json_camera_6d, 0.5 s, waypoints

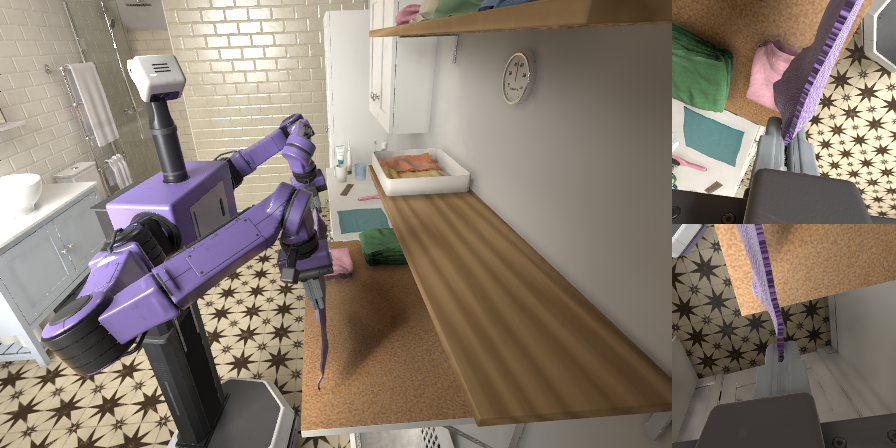R -37 152 688, 21 86 47, 98 -21 -4, 3. L -62 -48 1063, 18 71 68, -95 32 -7, 7. Base. Camera 1647, -3 -88 -47
{"right": {"position": [-0.037, 0.152, 0.688], "rotation": [-0.062, -0.468, 0.882, 0.977, -0.210, -0.042], "gripper": 0.003}, "left": {"position": [-0.062, -0.048, 1.063], "rotation": [0.266, 0.628, -0.731, -0.946, 0.315, -0.074], "gripper": 0.007}, "base": [0.000, 0.000, 0.000]}

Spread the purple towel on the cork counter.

{"right": {"position": [-0.038, 0.159, 0.690], "rotation": [-0.064, -0.467, 0.882, 0.976, -0.213, -0.042], "gripper": 0.000}, "left": {"position": [-0.063, -0.042, 1.069], "rotation": [0.245, 0.629, -0.737, -0.952, 0.301, -0.060], "gripper": 0.004}, "base": [0.000, 0.000, 0.000]}
